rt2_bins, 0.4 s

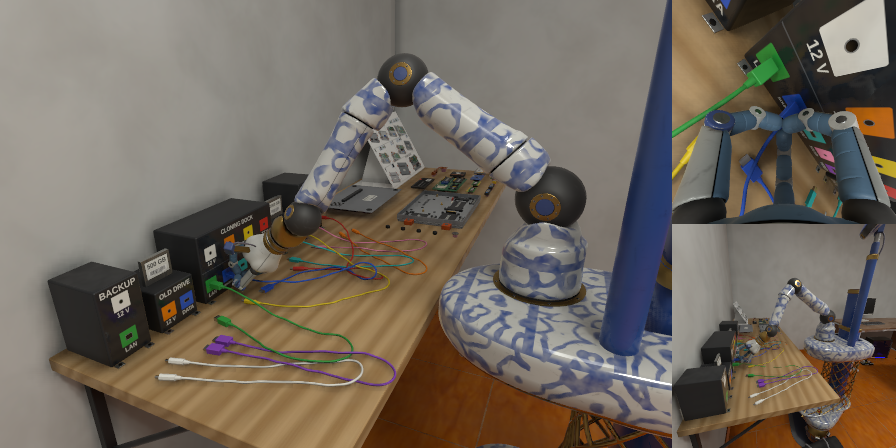R 680 122 40, 75 0 -66, 33 -87 37, 3, tips 0 -11 132, 6 3 130, -10 6 132. Base. Camera 42 841 494, 43 -83 -34, -89 -45 -4

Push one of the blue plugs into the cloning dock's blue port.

0 121 128 128 128 128 128 245 128 122 129 134 131 130 121 132 130 128 128 128
